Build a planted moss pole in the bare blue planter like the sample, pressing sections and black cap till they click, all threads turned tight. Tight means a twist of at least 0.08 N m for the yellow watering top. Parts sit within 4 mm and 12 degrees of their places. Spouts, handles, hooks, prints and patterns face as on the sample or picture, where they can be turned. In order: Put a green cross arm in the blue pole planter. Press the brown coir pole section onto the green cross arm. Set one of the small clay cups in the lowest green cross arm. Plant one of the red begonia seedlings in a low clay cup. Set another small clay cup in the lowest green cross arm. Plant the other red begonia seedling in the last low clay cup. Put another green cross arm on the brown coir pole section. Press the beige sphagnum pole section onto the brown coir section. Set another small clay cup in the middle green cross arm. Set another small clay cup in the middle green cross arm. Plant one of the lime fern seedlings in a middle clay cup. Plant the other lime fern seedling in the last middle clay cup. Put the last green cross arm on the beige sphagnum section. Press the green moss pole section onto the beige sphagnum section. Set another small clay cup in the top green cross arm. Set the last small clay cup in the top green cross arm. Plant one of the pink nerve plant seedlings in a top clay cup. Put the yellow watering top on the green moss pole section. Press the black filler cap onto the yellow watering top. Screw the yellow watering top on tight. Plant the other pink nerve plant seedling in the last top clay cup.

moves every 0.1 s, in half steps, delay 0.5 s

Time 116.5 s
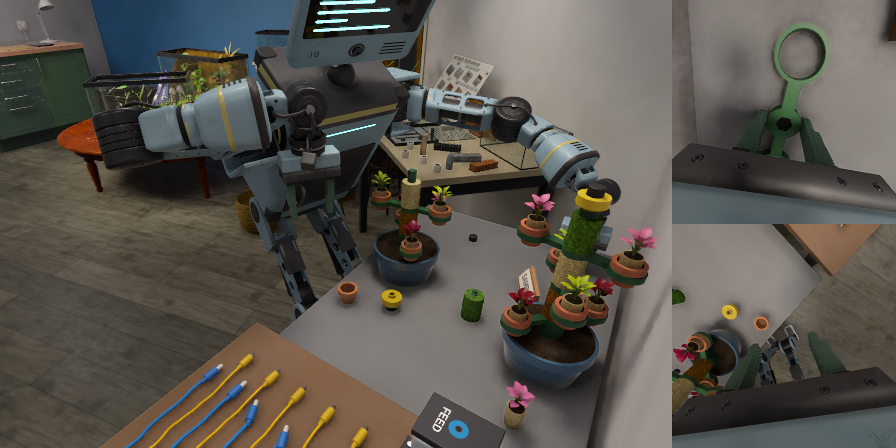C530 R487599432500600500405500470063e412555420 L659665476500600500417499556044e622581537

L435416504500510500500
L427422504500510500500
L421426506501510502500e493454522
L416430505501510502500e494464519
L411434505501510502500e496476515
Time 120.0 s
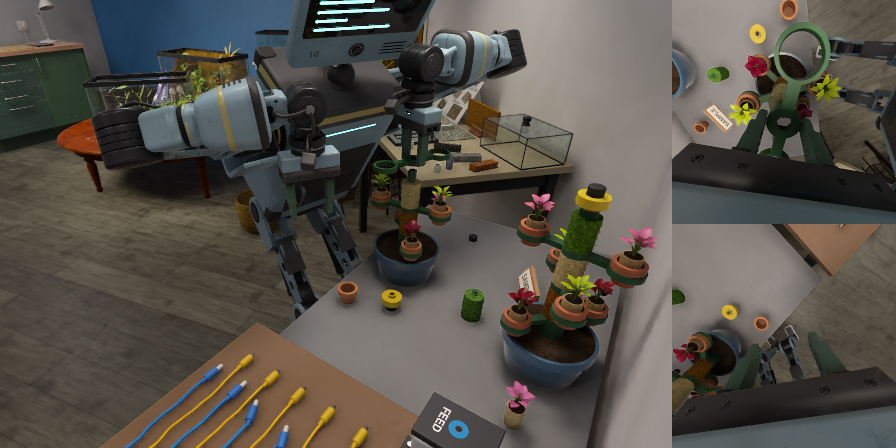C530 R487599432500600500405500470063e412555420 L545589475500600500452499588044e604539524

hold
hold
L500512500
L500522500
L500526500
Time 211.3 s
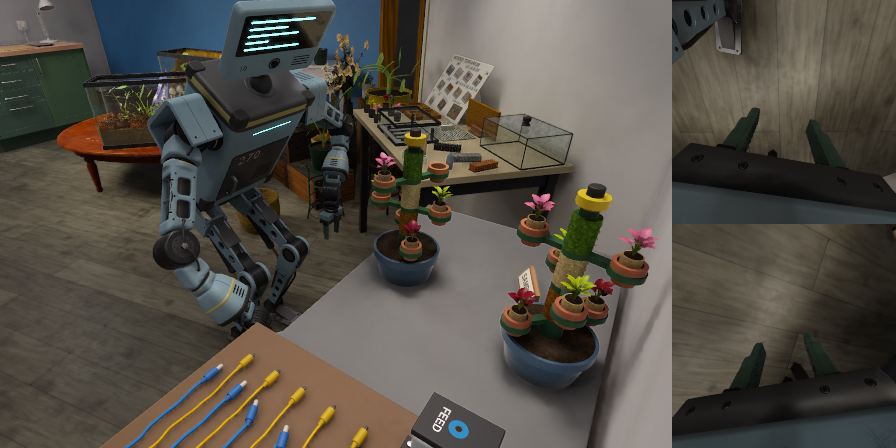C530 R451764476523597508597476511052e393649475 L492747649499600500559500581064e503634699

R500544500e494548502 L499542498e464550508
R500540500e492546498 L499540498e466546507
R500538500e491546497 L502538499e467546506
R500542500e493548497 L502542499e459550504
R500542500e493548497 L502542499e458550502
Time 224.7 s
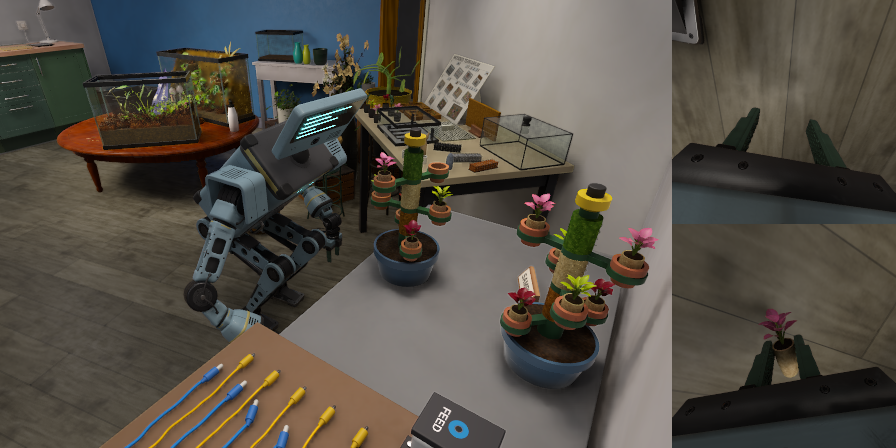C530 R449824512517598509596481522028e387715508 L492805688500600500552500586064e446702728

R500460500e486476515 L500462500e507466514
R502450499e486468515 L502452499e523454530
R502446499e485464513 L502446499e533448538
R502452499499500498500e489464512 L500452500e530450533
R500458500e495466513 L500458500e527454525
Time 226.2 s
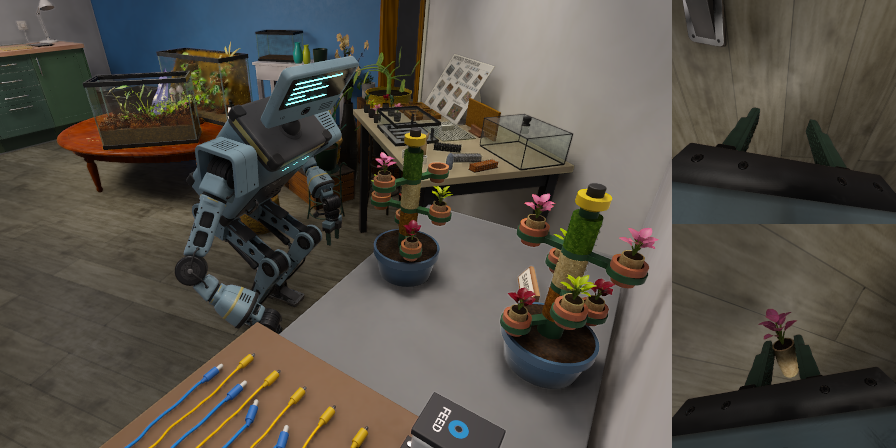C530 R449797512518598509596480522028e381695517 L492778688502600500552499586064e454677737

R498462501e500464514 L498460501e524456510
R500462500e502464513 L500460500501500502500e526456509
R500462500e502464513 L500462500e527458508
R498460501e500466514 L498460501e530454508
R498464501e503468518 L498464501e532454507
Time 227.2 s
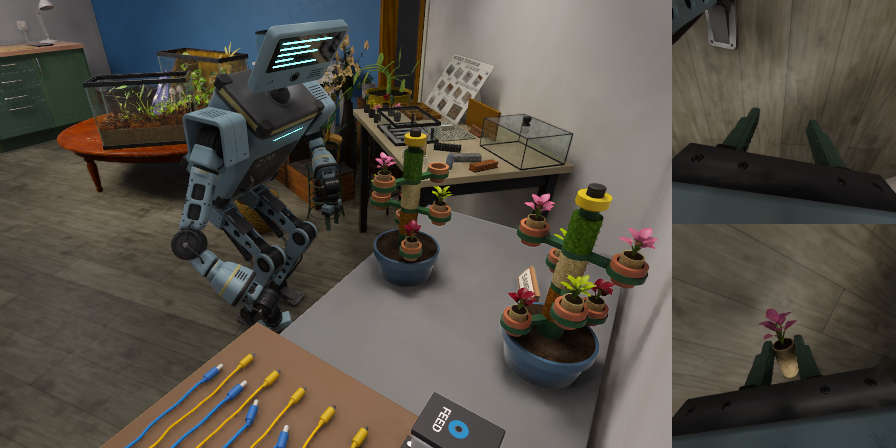C530 R449775512518598509596480522028e381676524 L492756688501600500552499586064e468654743

hold
L500498500501500502500
R501494502500498500500
R508476504502486506500 L500500500
R516454506502474511500
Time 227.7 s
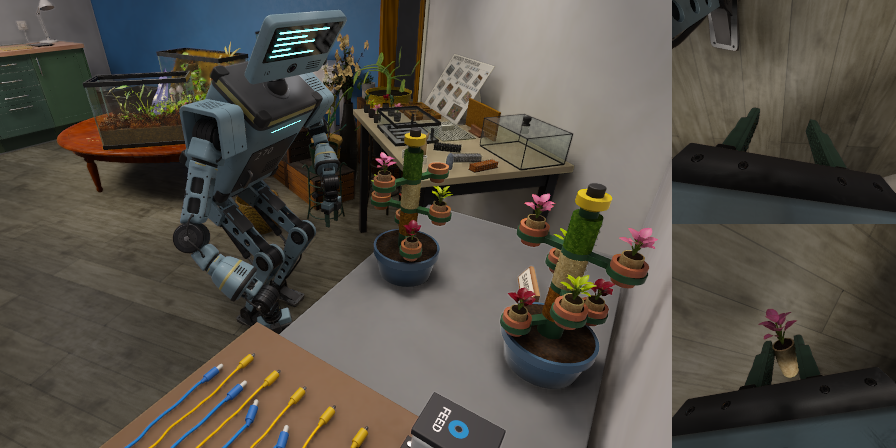C530 R449772512517598510596481522028e382672528 L491753688501600500552499586064e474647743

R525438505502468511500
R523434506502464511500
R525434507501464509500
R523434506498464508500
R523434506497462507500
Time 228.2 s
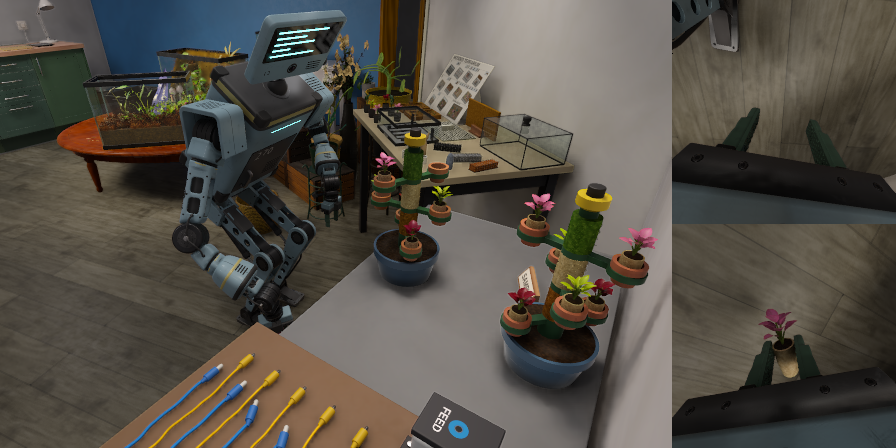C530 R450769513514598511594483528028e382671527 L491753688500600501552499586064e474647743

R523434506497462507500
R523434506496462505500
R525434505495462503500
R525434505496464501500
R525434505497464499500
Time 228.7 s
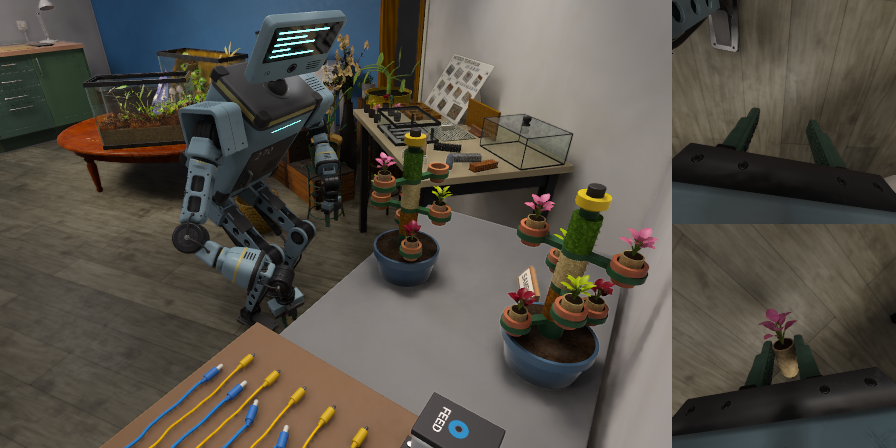C530 R456751514501599514581491558028e386667519 L491753688500600501552499586064e474647743

R524434503498462501500
R525434505498462501500
R523434506497462499500
R523434506497462499500
R523434506498462501500
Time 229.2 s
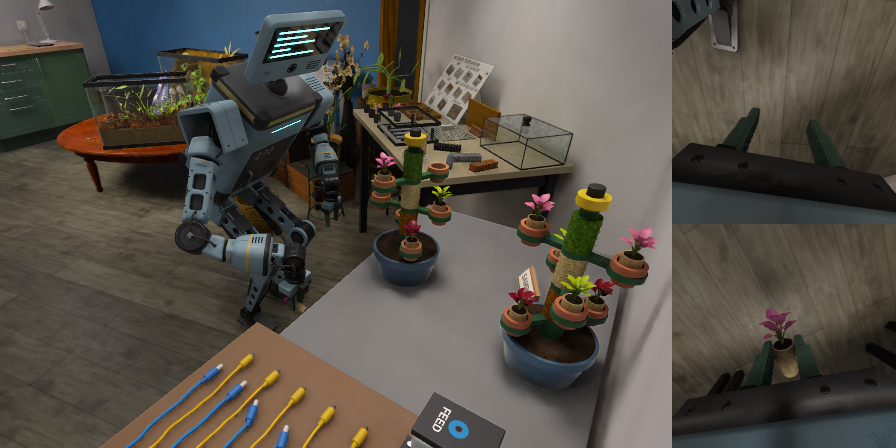C530 R463733516494599509556496583028e391663512 L491753688500600501552499586064e474647743

R523434506499462503500
R523434506499462503500
R523434506499462503500e538474478
R523434506499462503500e543460470
R525434505501464504500e545448467
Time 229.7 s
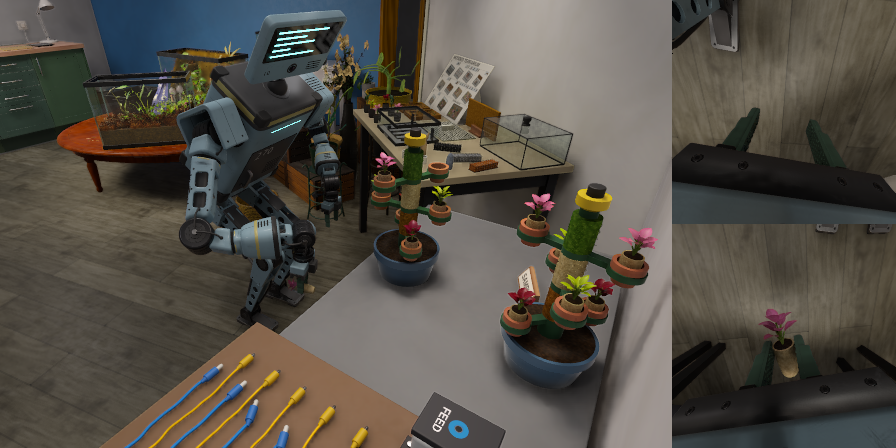C530 R469717517492600504526498596028e397658506 L491753688500600501552499586064e474647743

R525432505501464504500e546442468
R523434506499462506500e547440470 L500500500
R522434504499462506500e547440473
R522434504499464506500e546438478
R523432506496464505500e546434483
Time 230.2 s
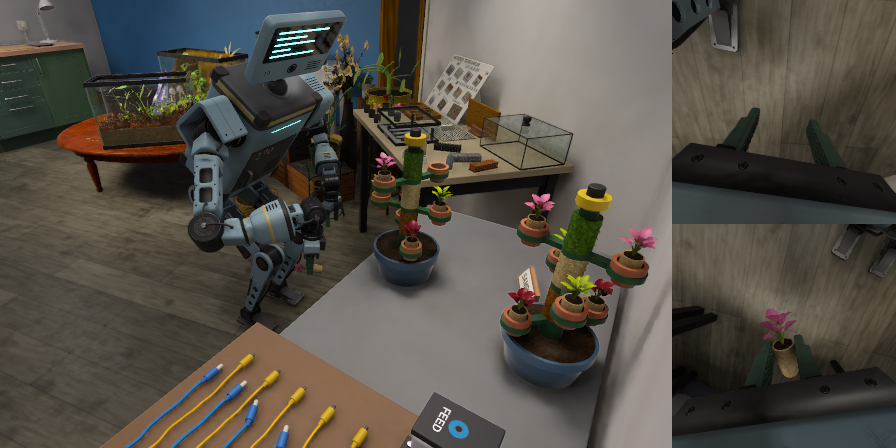C530 R476697519489599500487499599028e407651500 L491753688500600501552499586064e474647743

R525432505496462505500e547432487
R524434503497462507500e546430490
R524434503496464508500e544426494
R525434505493464507500e545424498
R527432503492464506500e540422502
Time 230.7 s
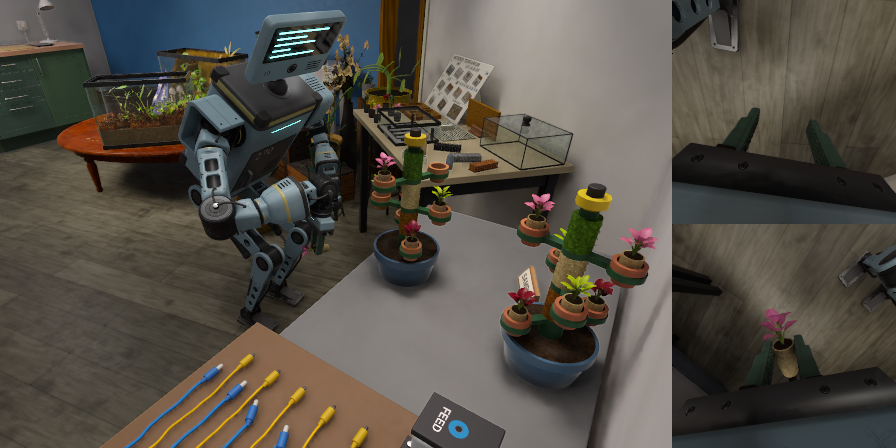C530 R482679520485599494454498589028e419635493 L491753688500600501552499586064e474647743

R526434502490464507500e539422507
R526432502488464508500e537418511
R526434502487466509500e540416519
R527432501486466507500e536414524
R529432500483466507500e531414527
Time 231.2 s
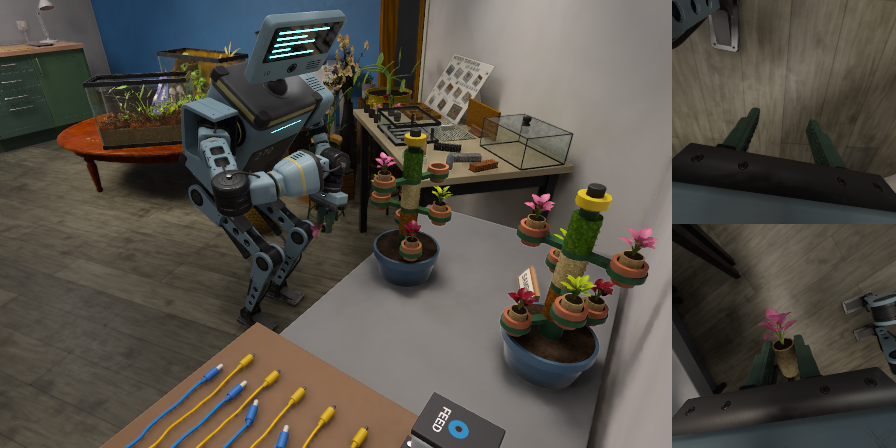C530 R489661521483597483426498567028e432615491 L491753688500600501552499586064e474647743

R529432500483468507500e524414532
R529432500480470506500e523414537
R530432498477470506500e518414541
R533434499476470504500e517434539
R535432498475472503500e515448536
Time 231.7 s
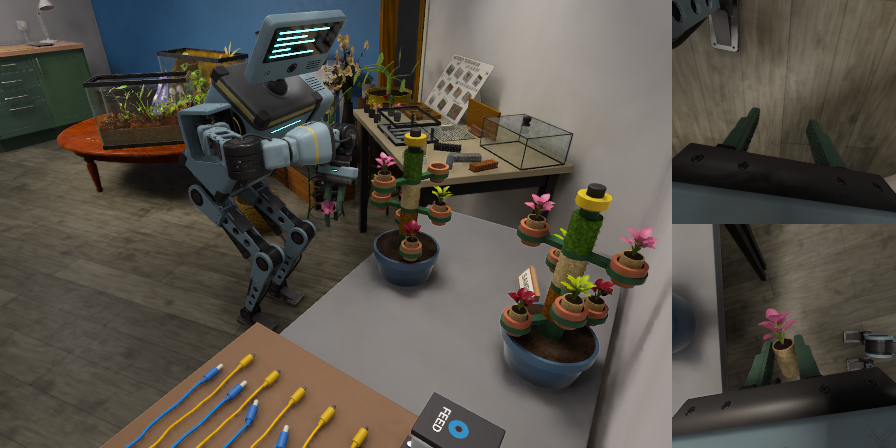C530 R496643521484593467408498539028e442593494 L491753688500600501552499586064e474647743

R534432496474474501500e514462531
R535430498473474499500e512464531
R538434498473474499500e509464530
R539434497470474499500
R540432494471476496500
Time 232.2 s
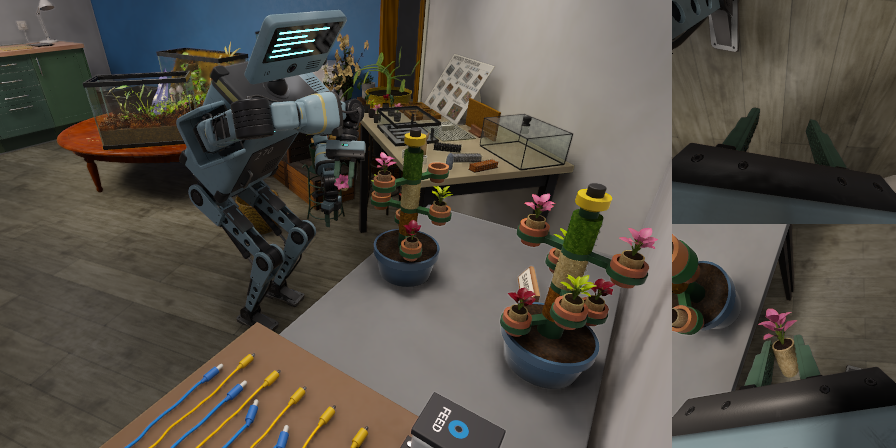C530 R504625521492583445401498512028e448571504 L491753688500600501552499586064e474647743

R541434493469476494500
R546434493468478493500
R548436491470478492500
R551438489470478492500
R553442485469478490500
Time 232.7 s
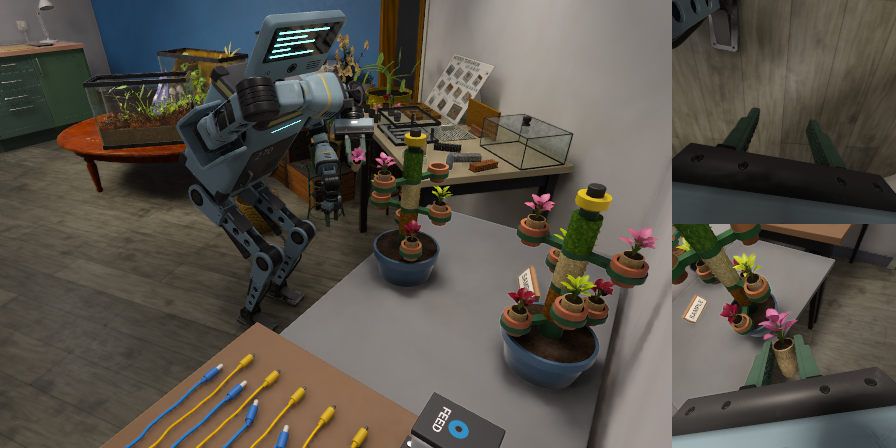C530 R513608520506568427401498490028e451560513 L491753688500600501552499586064e474647743

R555446481469480487500
R556450476471480486500e503506498
R558456472471480486500e507526483
R561466465473482485500e511542473
R565476453476486487500e518554473
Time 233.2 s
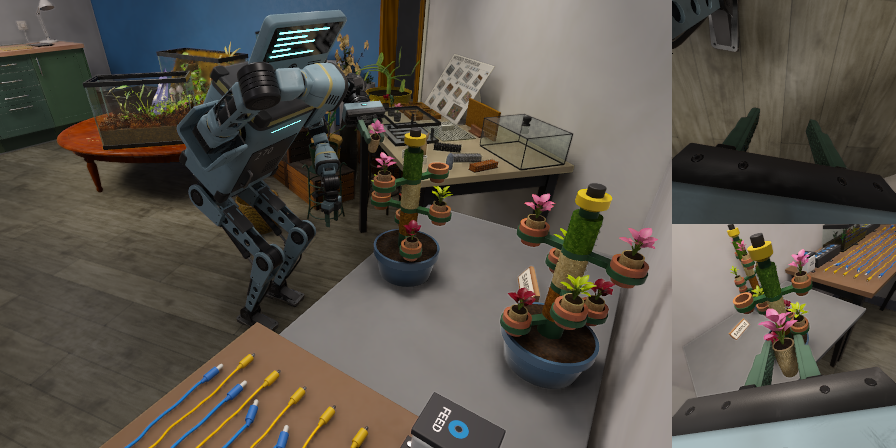C530 R528589517529542414405499468028e451554519 L491753688500600501552499586064e474647743

R567486439483490490500e517550479
R567498425e516536491
R562508421e520530501
R548512433e518526502
R534512450
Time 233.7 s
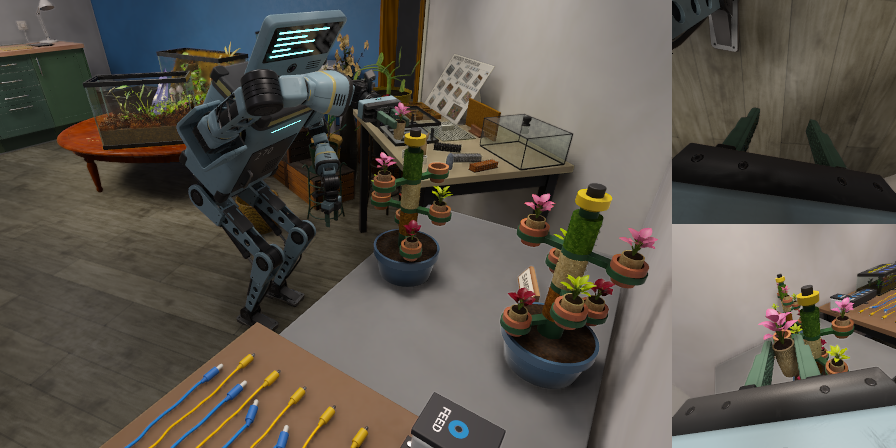C530 R542578511546516413412500453028e453558517 L491753688500600501552499586064e474647743

R518508473
R506504491
R500500500
hold
R501502497
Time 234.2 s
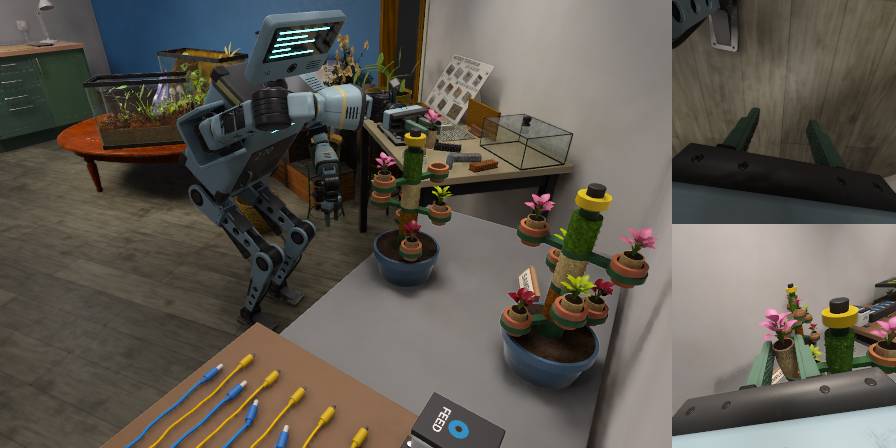C530 R559578491550507414414500450028e458568515 L492753688500600501552499586064e474647743

R505508479
R509518460
R507536461499500503500
R505552475
R504550488
R502540496
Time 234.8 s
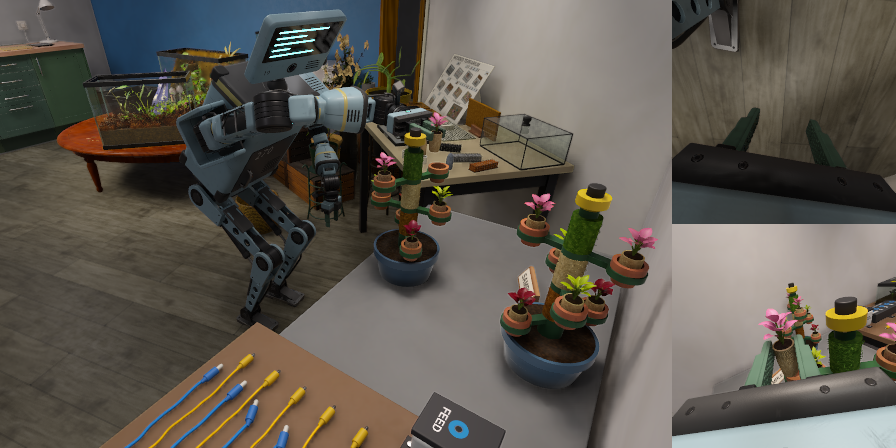C530 R561579488550507414414500449028e459570515 L491753688500600501552499586064e474647743

R501528502
R498522501
R500512500
hold
hold
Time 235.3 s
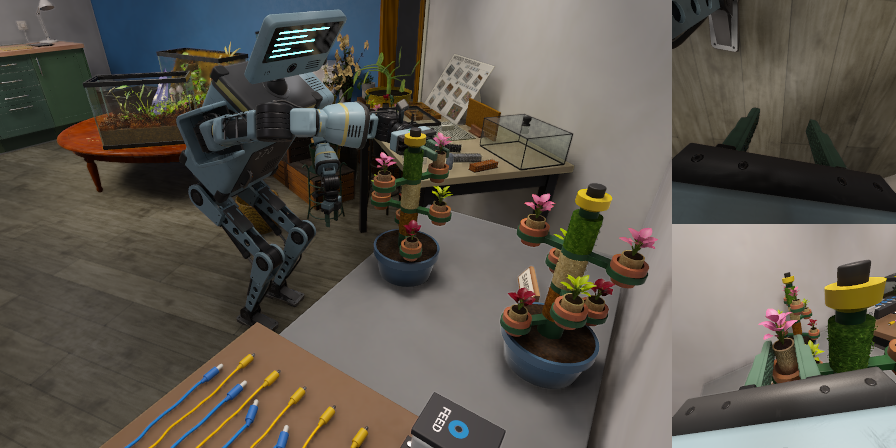C530 R563590481550508414414499449028e460576513 L491753688500600501552499586064e474647743

hold
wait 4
R500498500500500500527
hold
hold
hold
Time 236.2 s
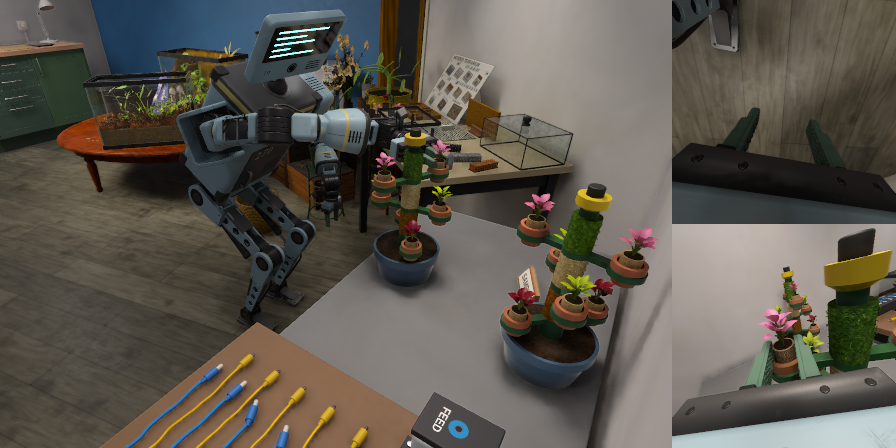C530 R562593481550508414414499449028e460578512 L491753688500600501552499586064e474647743

hold
hold
R489500522e493486500
R476498543
R465492558
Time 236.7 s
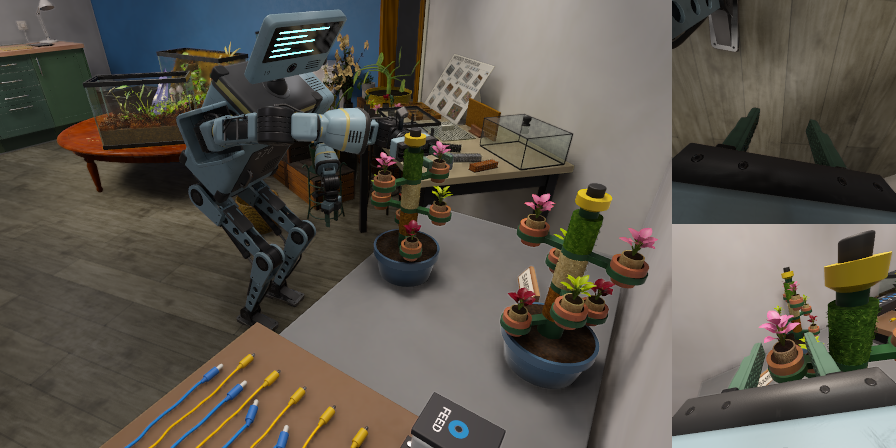C530 R563593481550508414414499449055e460578513 L491753688500600501552499586064e474647743

R461492563502500499500
R462490568
R462488568
R460486569e497476509
R459488567e500474514
R461484566
